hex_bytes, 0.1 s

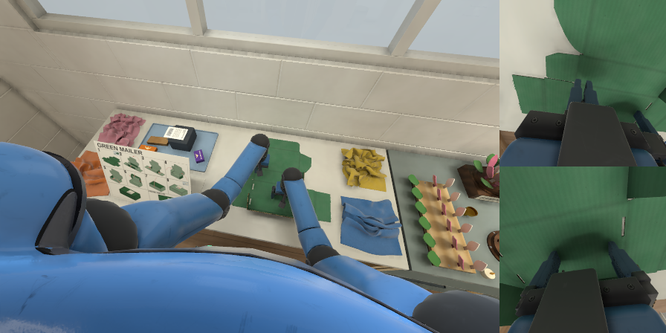R 165 891 345, 0 100 1, 98 0 -19, 94. L 41 841 470, 0 100 1, 98 0 -18, 9. Base. Head 13 60. Camera 906, 0 86 50, 100 0 0

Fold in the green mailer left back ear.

8008008008008008000007FF7E17D07F87FBA017BD800800800800800
